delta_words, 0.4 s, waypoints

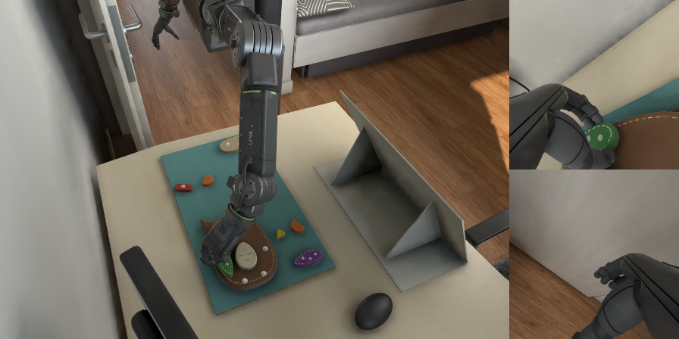R -384 883 1570, 27 96 8, -90 28 -34, 81, tips 13 -10 103, 18 89 104, 3 90 105, -11 90 102, -24 88 86. L -77 777 447, 0 100 0, 79 0 62, 32, tips 13 -15 104, 20 -58 105, 6 -62 105, -8 -34 53, -18 -33 48. Base. Camera 1571, 0 74 67, 100 0 0

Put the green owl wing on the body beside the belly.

R right 0 L up 11 tipaway 0 close 16t501488498i499506499m499510498r500500497l501500497 B500500500
